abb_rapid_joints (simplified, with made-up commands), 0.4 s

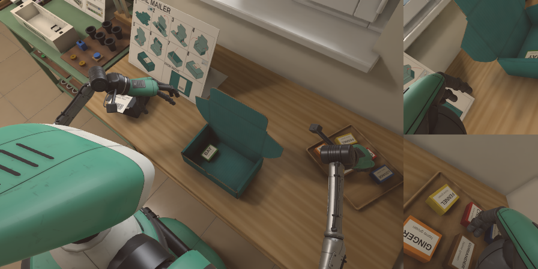R joints 60 42 -48 82 27 -75 52, 656 -313 39, 1 -8 -100, 92 -39 4, 64, tips 15 8 125, 23 87 126, 7 87 125, -10 40 65, -21 39 60. L joints -5 45 25 135 70 -75 -13, 420 275 127, 15 -10 -98, -81 56 -18, 96, tips 16 3 124, 21 -98 126, 0 -119 121, -12 -99 122, -28 -98 106. Torso joints 204. Base. Camera 142 -258 870, 33 39 -86, 65 -75 -9
T_ROB_R: MoveAbsJ [59.7,41.7,-47.9,82.3,26.6,-75.3,51.7], v10, fine, tool0;
T_ROB_R: g_MoveTo 64.2;
T_ROB_R: Set_thumb [14.8,7.8,124.6];
T_ROB_R: Set_index [23.1,87.3,125.6];
T_ROB_R: Set_middle [6.6,86.7,125.4];
T_ROB_R: Set_ring [-10.0,40.0,65.4];
T_ROB_R: Set_little [-21.4,39.0,59.9];
T_ROB_L: MoveAbsJ [-4.8,45.3,25.1,134.6,70.0,-75.4,-13.3], v10, fine, tool0;
T_ROB_L: g_MoveTo 96.0;
T_ROB_L: Set_thumb [15.6,2.7,124.2];
T_ROB_L: Set_index [21.3,-98.0,126.3];
T_ROB_L: Set_middle [0.1,-118.7,121.2];
T_ROB_L: Set_ring [-12.2,-98.8,121.8];
T_ROB_L: Set_little [-27.6,-97.5,105.9];
Set_torso [204.5];
Set_base [0.0,0.0,0.0];

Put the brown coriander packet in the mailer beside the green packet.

T_ROB_R: MoveAbsJ [58.2,41.1,-48.3,81.0,25.2,-73.0,52.6], v50, fine, tool0;
T_ROB_R: g_MoveTo 66.0;
T_ROB_R: Set_thumb [14.8,6.4,124.5];
T_ROB_R: Set_index [23.3,86.5,125.6];
T_ROB_R: Set_middle [6.6,87.1,125.7];
T_ROB_R: Set_ring [-10.0,40.0,66.3];
T_ROB_R: Set_little [-21.1,39.1,60.5];
T_ROB_L: MoveAbsJ [-4.8,45.4,25.1,134.6,70.0,-75.4,-13.3], v10, fine, tool0;
T_ROB_L: g_MoveTo 95.9;
T_ROB_L: Set_thumb [15.6,2.9,124.2];
T_ROB_L: Set_index [21.3,-97.3,126.7];
T_ROB_L: Set_middle [0.5,-118.1,121.2];
T_ROB_L: Set_ring [-12.3,-99.3,121.8];
T_ROB_L: Set_little [-27.8,-98.6,105.4];
